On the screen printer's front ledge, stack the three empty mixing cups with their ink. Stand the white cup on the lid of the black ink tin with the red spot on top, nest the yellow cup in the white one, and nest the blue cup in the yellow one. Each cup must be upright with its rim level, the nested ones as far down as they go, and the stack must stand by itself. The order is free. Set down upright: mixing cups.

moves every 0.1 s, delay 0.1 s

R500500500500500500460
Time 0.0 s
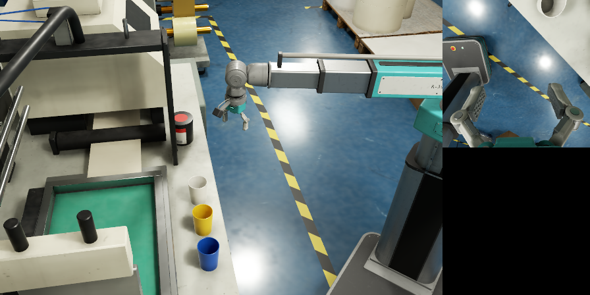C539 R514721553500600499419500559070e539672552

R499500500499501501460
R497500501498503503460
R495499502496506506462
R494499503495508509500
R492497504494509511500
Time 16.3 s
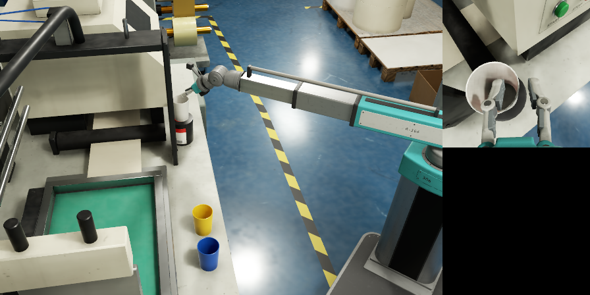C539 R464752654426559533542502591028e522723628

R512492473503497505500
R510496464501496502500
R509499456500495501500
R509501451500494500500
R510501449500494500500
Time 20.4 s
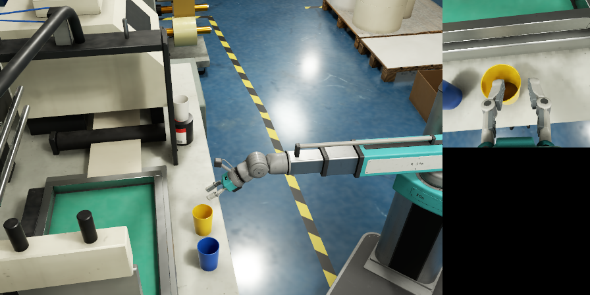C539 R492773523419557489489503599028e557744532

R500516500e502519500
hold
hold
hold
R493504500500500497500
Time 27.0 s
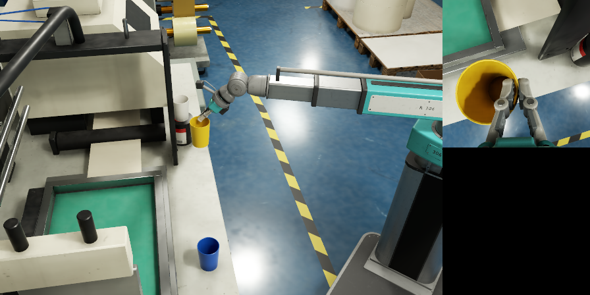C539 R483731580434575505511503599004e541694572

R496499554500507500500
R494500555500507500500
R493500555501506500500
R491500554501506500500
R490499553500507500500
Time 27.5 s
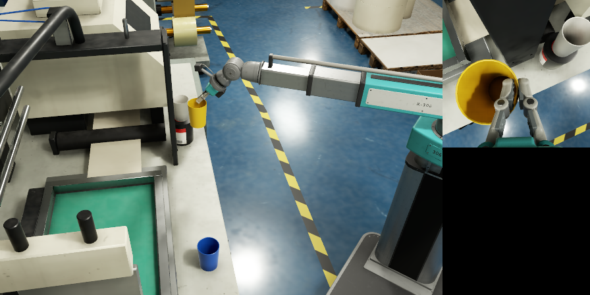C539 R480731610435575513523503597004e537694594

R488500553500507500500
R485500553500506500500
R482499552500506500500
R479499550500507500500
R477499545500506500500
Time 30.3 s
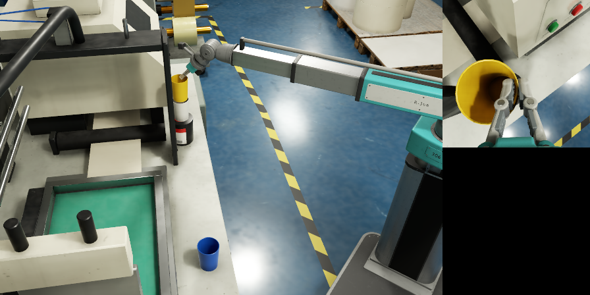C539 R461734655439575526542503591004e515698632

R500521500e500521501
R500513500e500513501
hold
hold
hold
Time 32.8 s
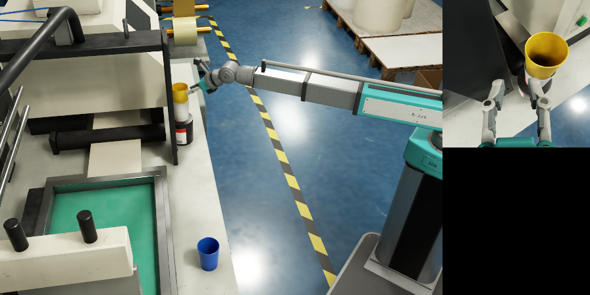C539 R472734627422557527534503594028e533706608

R510500447500495500500
R509500447500495500500
R509499447500495500500
R510499447500494500500
R510500446499494500500
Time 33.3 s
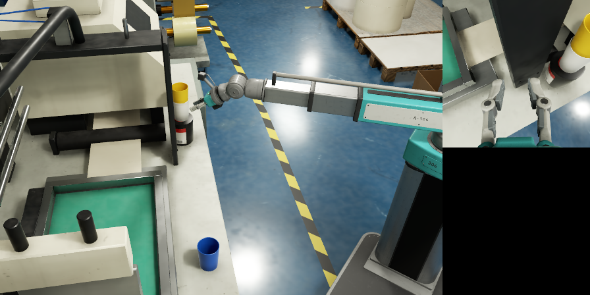C539 R477734598420556520526502597028e540706585

R510500447499495500500
R509500447500495500500
R510499447500495500500
R510499447500495500500
R510499447500494500500
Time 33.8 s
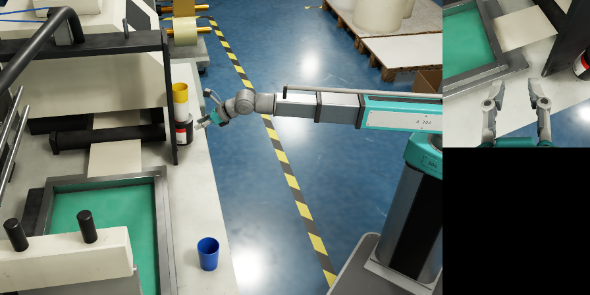C539 R483734569418556512516503599028e547706563

R509500447500494500500
R510500447500495500500
R510500447500495500500
R510499447500495500500
R509499447499495500500
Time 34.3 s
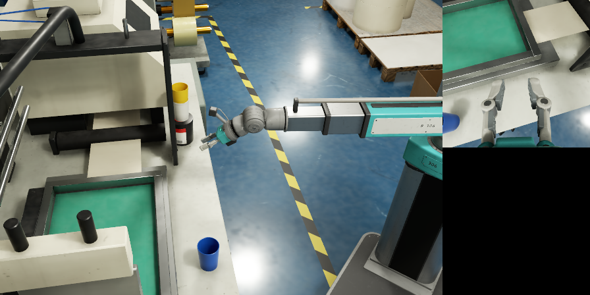C539 R488734541417556505507502600028e553706542

R509500447499494500500
R510500447500494500500
R510499447500495500500
R510499447500495500500
R510500447500495500500
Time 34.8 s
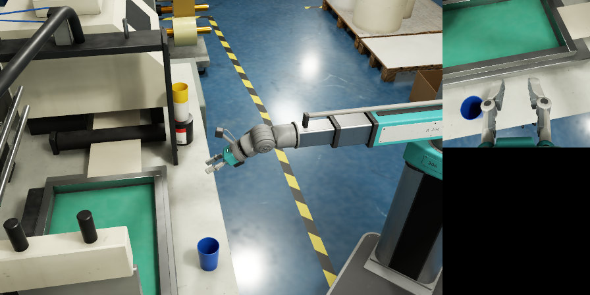C539 R493733512417556497498502600028e558706521

R509500450500495500500
R508499455500495500500
R507499464499496500500
R505500474499497500500
R503500486
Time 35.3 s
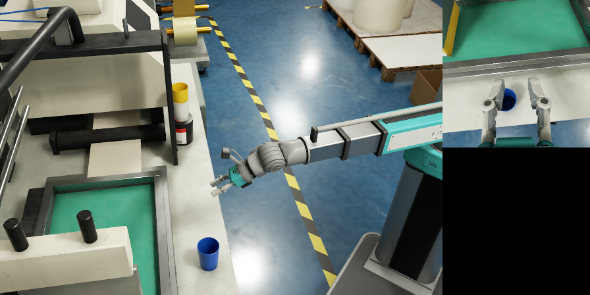C539 R498733489417556490490503599028e562706503

hold
hold
hold
hold
R500502500
R500507500e500508500
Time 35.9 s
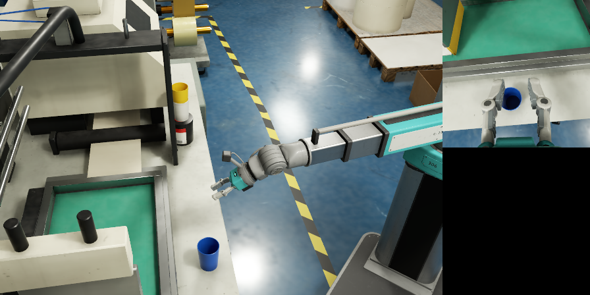C539 R499733486418556489489503599028e563706500

R500514500e500514500
R500520500e499519500
R500525500e499522500
R500529500e497523499
R500528500e498522500
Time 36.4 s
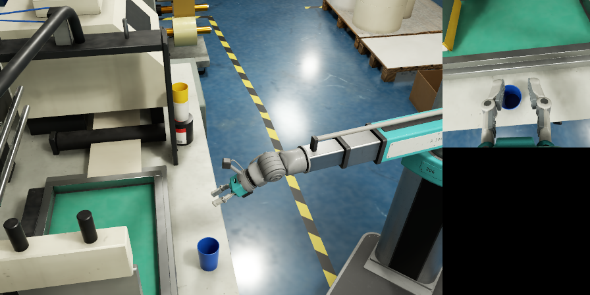C539 R499742486418556489489503599028e563714500

R500527500e499522500
R500525500e499522500
R500526500e499522500
R500526500e499522500
R500525500e500522500
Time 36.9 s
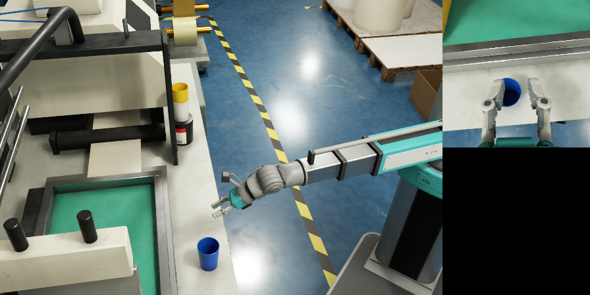C539 R499755486419557490489503599028e562727500

R500526500e499522500
R500526500e499522500
R500525500e500522500
R500525500e500522500
R500525500e500522500
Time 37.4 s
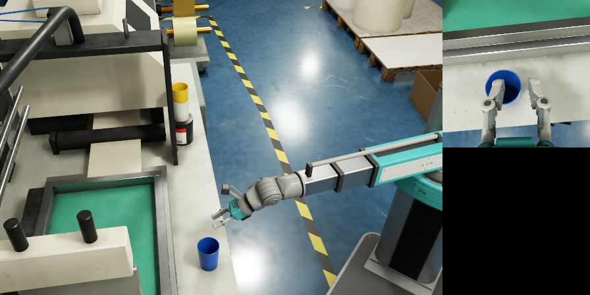C539 R498767486419557490489503599028e562739500

R500525500e500522500
R500521500e501522500
R500515500e502518500
R500508500e501509500
hold
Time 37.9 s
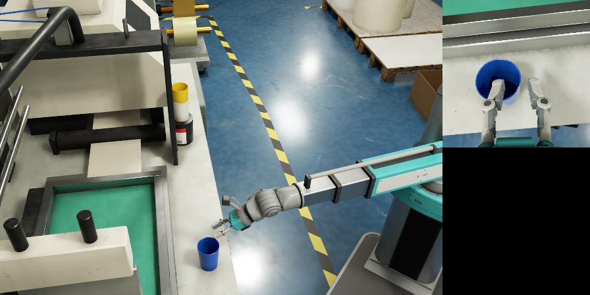C539 R498778486418556489489503599028e563751500

hold
hold
hold
R494504500501500497500
R487509500501500494500
R484514499501500490500
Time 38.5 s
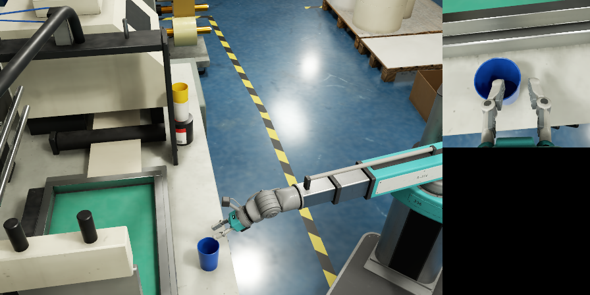C539 R498779486418557490489502599028e561751500

R487517499501500487500
R491516499501499487500
R494514500501499489500
R498508500501500493500
hold
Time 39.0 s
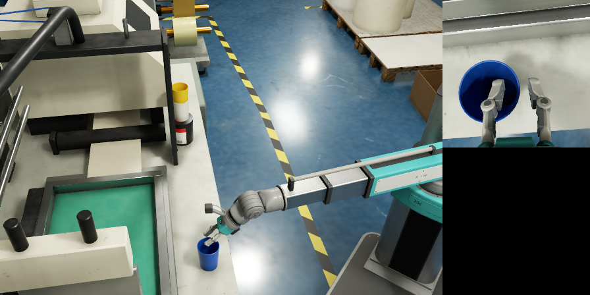C539 R491787486432573490489503599028e549751499

hold
R500500500500500500472
hold
hold
hold
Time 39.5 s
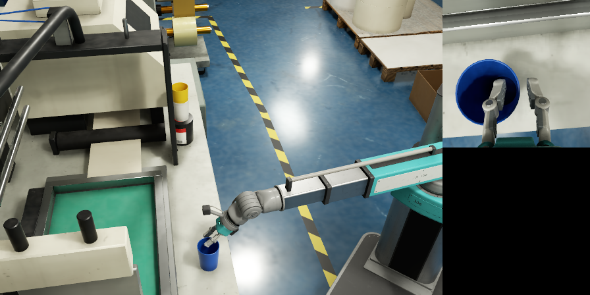C539 R491788486434574491489502599022e548751498

hold
hold
hold
hold
hold
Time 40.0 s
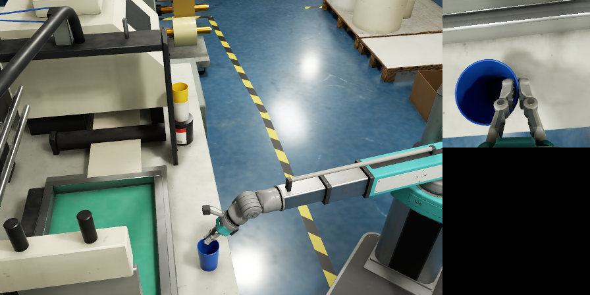C539 R491788486434574491489502599005e548751498

hold
R500499500
R500496500e500496500
R500491500e500491500
R500487500e500487500
R500483500e500483500
R500479500e501480500
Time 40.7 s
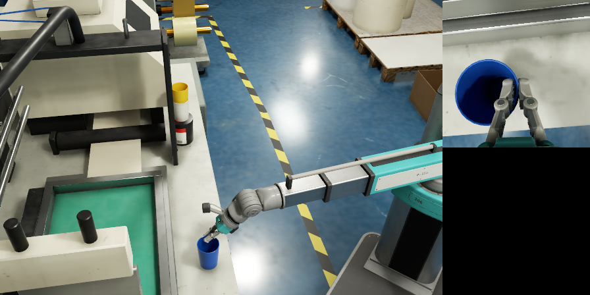C539 R491785486433574491489502599004e548748498

R501475500e502478501
R501471500e503478501
R500471500e503478501
R500472500e501478501
R500474500e500478500
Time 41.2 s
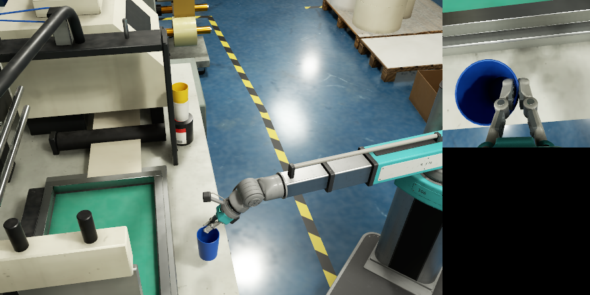C539 R491772486432573491489502599004e549737498

R500473500e501478500
R500473500e500478500
R500473500e500478501
R500473500e500478501
R500473500e500478501
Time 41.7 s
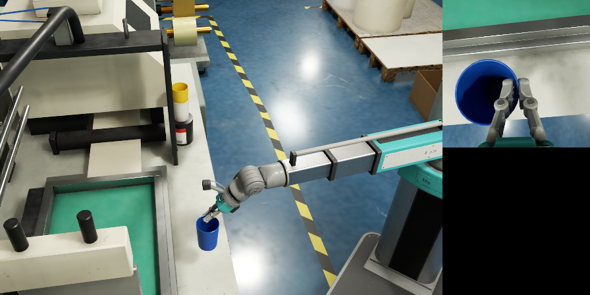C539 R491760486432573491489502599004e549724498

R500473501e500478501
R500473501e501478501
R500473500e501478500
R500473500e500478500
R500474500e500478500
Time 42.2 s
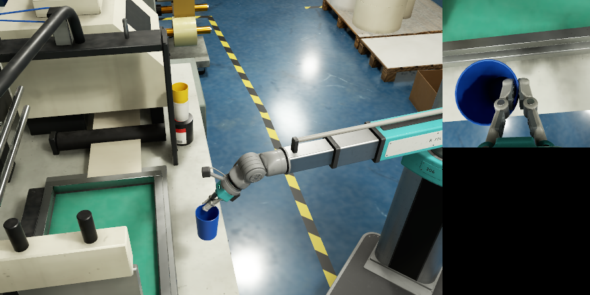C539 R491747486432573491489502599004e549712498

R500473500e501478500
R500473500e501478500
R501473500e501478500
R501473500e501478500
R500473500e501478500
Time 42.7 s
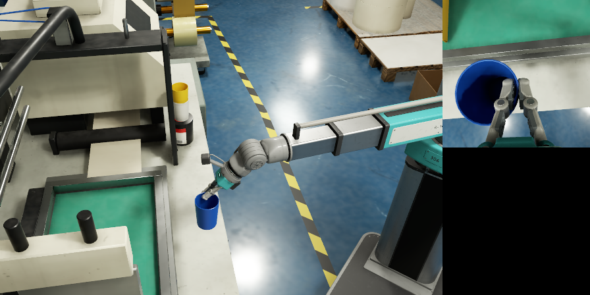C539 R491735486432573491489502599004e549699498

R500473500e500478500
R500474500e500478500
R500474500e500478500
R500476500e499478500
R500480500e497478500
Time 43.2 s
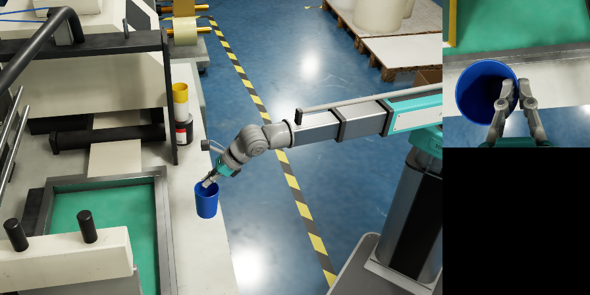C539 R491722486432573491489502599004e549687498

R500486500e498484500
R500492500e499491500
R500497500e500497500
hold
hold
